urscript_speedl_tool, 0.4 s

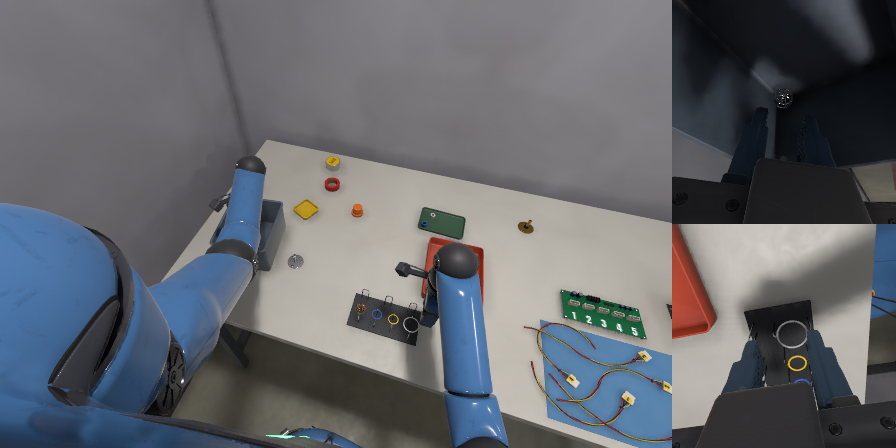R 220 733 323, 0 100 1, -30 0 -95, 42. L -295 762 581, -34 91 -23, 57 0 -82, 30. Base. Camera 862, 0 78 63, 100 0 0

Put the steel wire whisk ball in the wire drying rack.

speedl(in_tool([0.199, -0.007, -0.028, 0.09, -0.01, 0.00]), a=5) # right
rq_move(142) # right
speedl(in_tool([0.001, 0.002, 0.058, 0.00, 0.00, 0.00]), a=5) # left
rq_move(175) # left
set_base([0.000, 0.000, 0.000])
